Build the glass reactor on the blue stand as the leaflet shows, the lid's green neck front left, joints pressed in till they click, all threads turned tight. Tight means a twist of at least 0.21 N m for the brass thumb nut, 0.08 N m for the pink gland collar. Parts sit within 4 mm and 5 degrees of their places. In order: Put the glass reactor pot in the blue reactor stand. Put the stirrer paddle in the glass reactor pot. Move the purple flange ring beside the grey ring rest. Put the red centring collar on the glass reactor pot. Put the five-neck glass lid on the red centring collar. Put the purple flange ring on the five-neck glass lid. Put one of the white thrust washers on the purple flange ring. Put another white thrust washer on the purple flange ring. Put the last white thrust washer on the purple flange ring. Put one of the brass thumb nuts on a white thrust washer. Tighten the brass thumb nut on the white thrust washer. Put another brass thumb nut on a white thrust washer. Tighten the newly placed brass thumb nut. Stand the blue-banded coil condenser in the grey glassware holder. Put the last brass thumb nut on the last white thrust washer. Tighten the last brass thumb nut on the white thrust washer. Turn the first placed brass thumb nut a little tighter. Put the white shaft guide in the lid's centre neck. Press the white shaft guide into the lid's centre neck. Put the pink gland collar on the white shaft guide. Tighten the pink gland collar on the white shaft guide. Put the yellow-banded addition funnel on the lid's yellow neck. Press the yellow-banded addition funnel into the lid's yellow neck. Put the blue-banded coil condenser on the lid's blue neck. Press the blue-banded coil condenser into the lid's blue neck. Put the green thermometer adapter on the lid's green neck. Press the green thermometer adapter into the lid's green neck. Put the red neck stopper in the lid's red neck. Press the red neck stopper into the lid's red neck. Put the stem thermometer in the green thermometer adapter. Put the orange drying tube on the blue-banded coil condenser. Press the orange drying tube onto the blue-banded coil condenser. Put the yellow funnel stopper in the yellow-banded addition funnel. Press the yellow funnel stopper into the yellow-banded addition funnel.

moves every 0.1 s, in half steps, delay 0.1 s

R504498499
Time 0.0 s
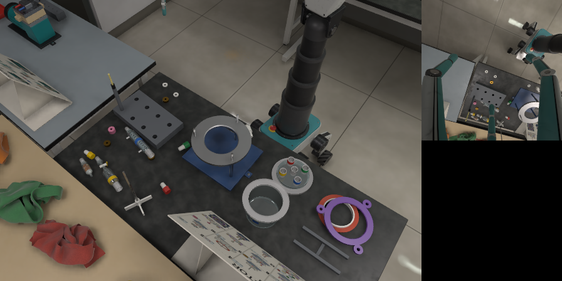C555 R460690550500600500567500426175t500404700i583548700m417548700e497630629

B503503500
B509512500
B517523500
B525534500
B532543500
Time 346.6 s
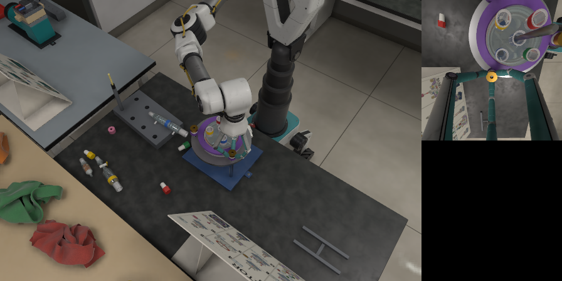C555 R512740402500600500595500532021t500483699i515508698m486508699e479679484

R504498501500526500500
R504498501500524500500
R504498501500518500500
hold
hold
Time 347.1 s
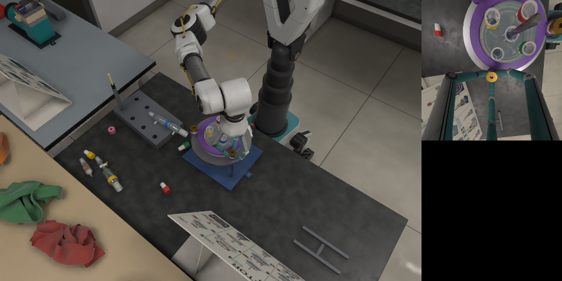C555 R512740402500600500598500519021t500483699i515508698m486508699e479679484

hold
hold
R504498501500508500500t501522492i471487487m525481487
R504498501500516500500i470486486m526480486
R504498501500522500500i469486486
R504498501500526500500
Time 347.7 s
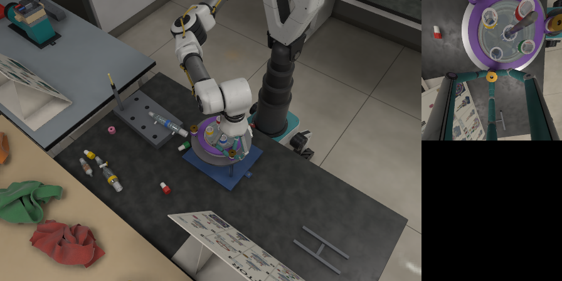C555 R512740402500600500599500513021t500483699i515508698m486508699e479679484

R502498501500526500500i469487486
R502498501500524500500
R502498501500518500500
hold
hold
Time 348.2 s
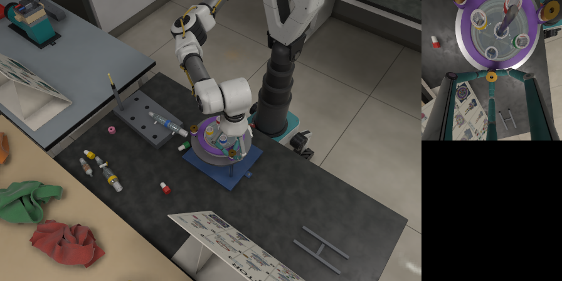C555 R512740402500600500600500499021t500483699i515508698m486508699e479680484

hold
hold
R504498501500506500500t501525491i466486484m529478484
R504498501500510500500t501527490i464484483m531477483
R504498501500514500500
R504498501500516500500
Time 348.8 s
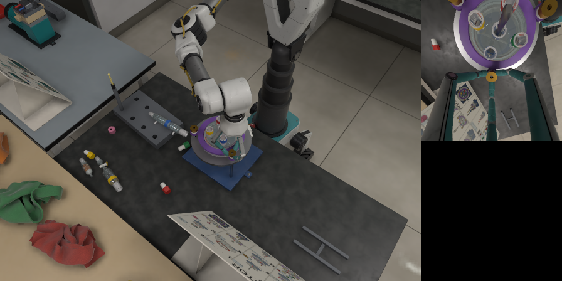C555 R512740402500600500600500495021t500483699i515508698m486508699e479680484

R504498501500516500500
R504498501500516502500
R504498501500516502500
R504498501500516500500
R504498501500516500500
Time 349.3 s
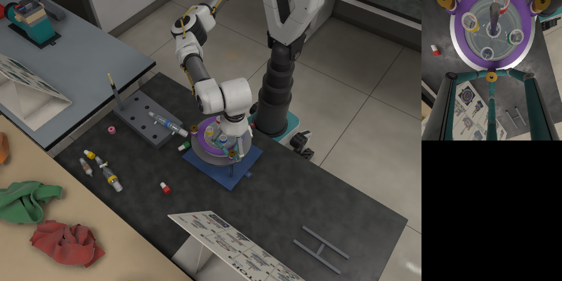C555 R512740402500600500599500484021t500483699i515508698m486508699e479680484

R502498501500516500500
R504498501500512500500
hold
hold
hold
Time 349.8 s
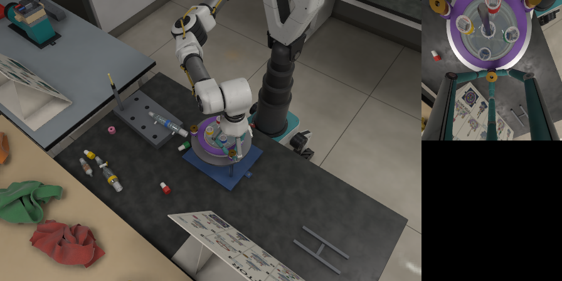C555 R512740402500600500597500477021t500483699i515508698m486508699e479680484

Rt501527490i463485482m531476482
hold
R504498501500502500500t501530488i460483480m534474480
R504498501500506500500t501532487i458482478m537473478
R504498501500510500500i457481477m537472477
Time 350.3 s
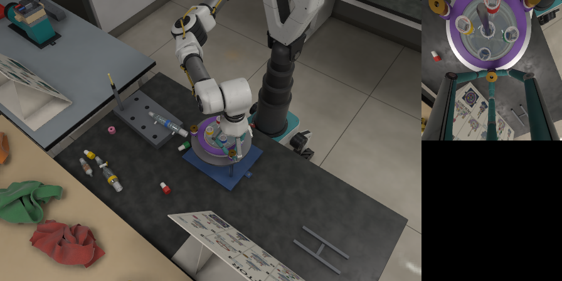C555 R512740402500600500597500476020t500483699i515508698m486508699e479680484

R504498501500514500500t501532487
R504498501500516500500
R504498501500516500500
R504498501500516502500
R504498501500516502500
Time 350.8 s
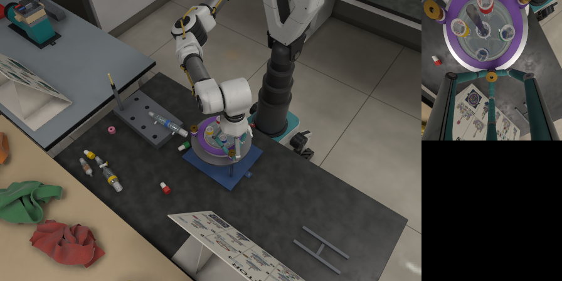C555 R512740402500600500594500467020t500483699i515508698m486508699e479680484

R504498501500516500500
R504498501500518500500
R504498501500516500500
R504496501500512500500
hold
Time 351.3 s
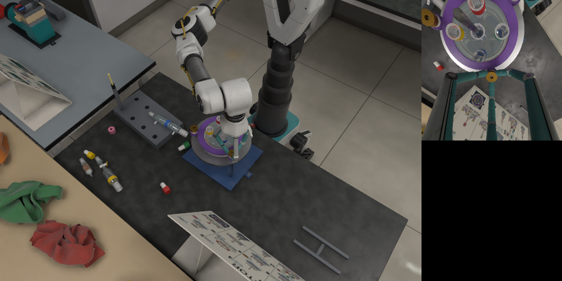C555 R512740402500600500591500458020t500483699i515507698m486508699e479681484

hold
hold
R504498501500506500500t501534486i455480475m539470475
R504498501500510500500t501536485i453479474m541470474
R504498501500512500500t501536484i453479473m542469473
R504498501500514500500t501536484
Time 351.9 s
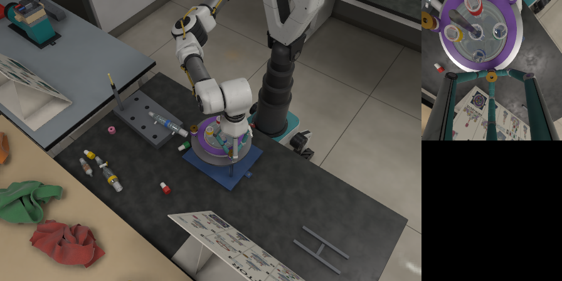C555 R512740402500600500589500455020t500483699i515507698m486508699e479681484

R504498501500514500500
R504496501500514500500
R504496501500514500500
R504496501500514500500
R504498501500514500500
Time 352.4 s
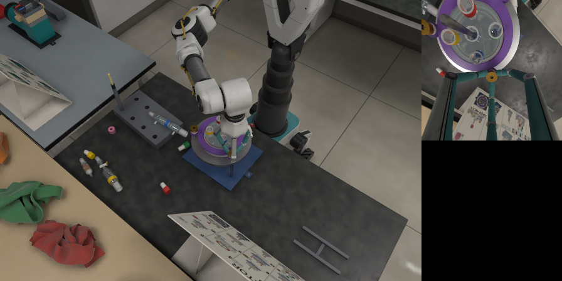C555 R512740402500600500585500447020t500483698i515508698m486508699e479681484

R504498501500514500500
R504498501500514500500
R504496501500514500500
hold
hold
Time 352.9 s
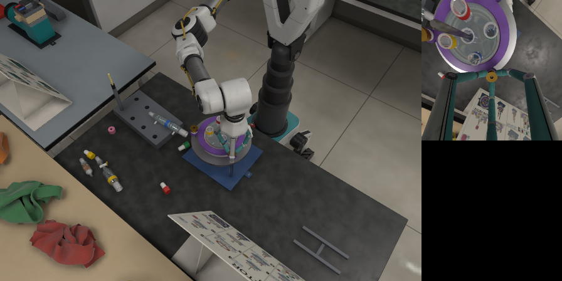C555 R512740402500600500580500440020t500483698i515508698m486508699e480681484

hold
hold
R504498501500506500500t501536485i452480473m542468472
R504498501500508500500
R504498501500510502500
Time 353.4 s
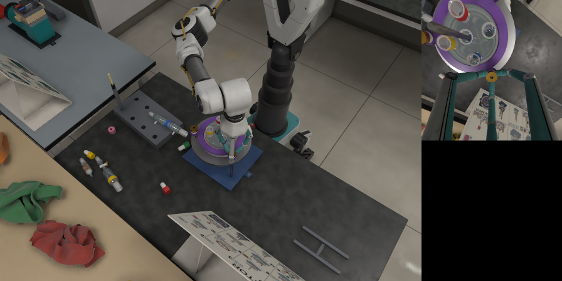C555 R512740402500600500578500438020t500483698i515508698m486508699e480681484

R504496501500512502500
R504496501500512500500
R504498501500514500500
R504498501500514500500
R504498501500512500500
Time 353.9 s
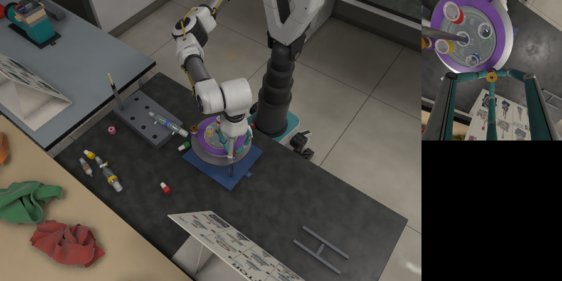C555 R512740402500600500574500432020t500483698i515508698m486508699e480681484

hold
hold
R504496501500504500500
Rt501536485i451479472m542467472
hold
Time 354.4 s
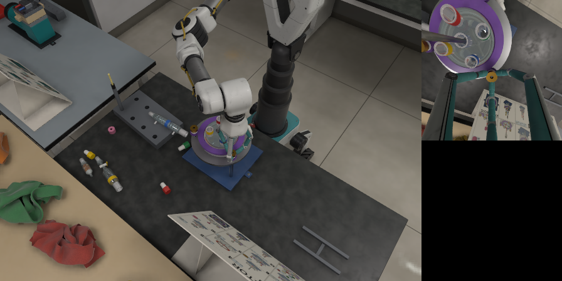C555 R512740402500600500571500430020t500483698i515508698m486508699e480682484

hold
R504496501500480500500t500519494i474489489m523482489e504504499
R504496501500456500500t500501500i500500501m501500500
R505494503500424500500t500499500i501500500m499501500
R505492503502396500500t500499500i502500500m499501500
